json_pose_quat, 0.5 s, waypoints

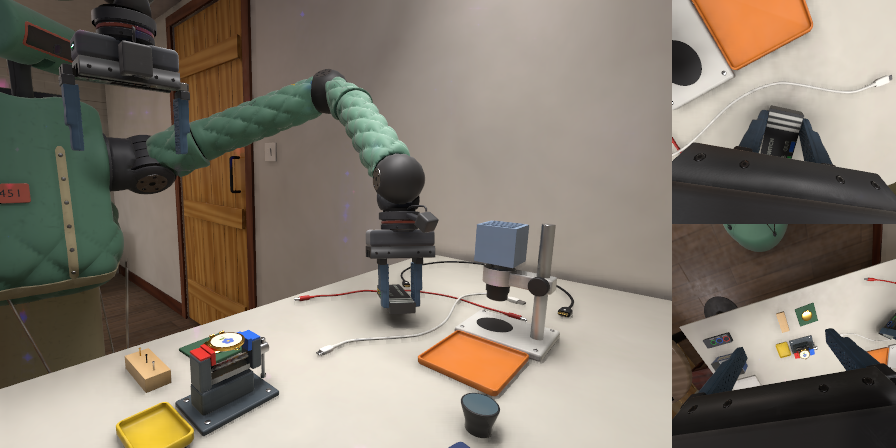R 637 79 1116, 0 0 -100, 0 100 0, 110. L 810 434 864, 14 -10 -98, -59 -80 -1, 43. Camera 1168 -53 1090, -72 67 -16, 68 73 1
{"right": {"position": [0.637, 0.079, 1.116], "rotation": [0.001, 0.000, -1.000, 0.001], "gripper": 0.110}, "left": {"position": [0.810, 0.434, 0.864], "rotation": [0.025, 0.946, -0.312, 0.083], "gripper": 0.043}}

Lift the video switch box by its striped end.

{"left": {"position": [0.793, 0.416, 0.858], "rotation": [0.041, 0.874, -0.478, 0.078], "gripper": 0.033}}
